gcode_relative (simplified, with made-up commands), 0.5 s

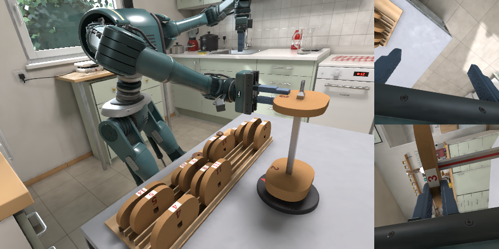R 594 -314 265, 92 -39 0, 0 0 -100, 15. L 463 176 343, 0 0 -100, 0 100 0, 110. Base. Camera 517 -852 433, -29 86 -41, 96 28 -8

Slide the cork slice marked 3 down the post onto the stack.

T1 G91 G1 X1.6 Y0.3 Z-77.8 A1.5 B3.5 C0.0 S68.2
